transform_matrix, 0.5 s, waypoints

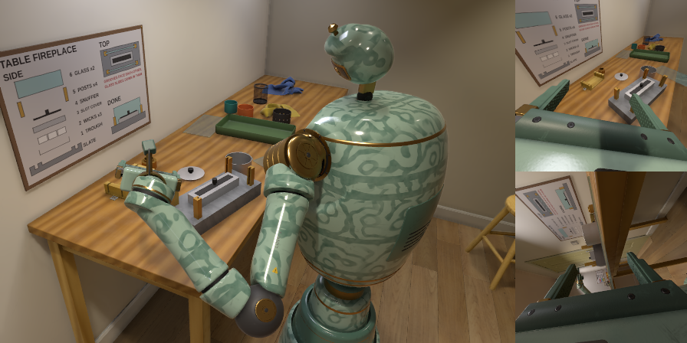R 460 -337 14, 36 93 -7, 0 -7 -100, 90. L 327 450 302, 87 -42 -26, -49 -82 -29, 110. Base. Camera -405 792 761, 63 -60 -50, -66 -75 6
right matrix: 0.931 -0.004 0.364 0.460 -0.363 -0.071 0.929 -0.337 0.022 -0.998 -0.067 0.014; gripper: 0.090
left matrix: 0.092 -0.487 0.869 0.327 -0.377 -0.825 -0.422 0.450 0.922 -0.289 -0.259 0.302; gripper: 0.110
base: 0.000 0.000 0.000

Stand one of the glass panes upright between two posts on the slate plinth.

right matrix: 0.924 -0.004 0.382 0.460 -0.382 0.005 0.924 -0.337 -0.005 -1.000 0.004 0.003
left matrix: 0.092 -0.486 0.869 0.327 -0.377 -0.825 -0.422 0.451 0.922 -0.289 -0.259 0.301
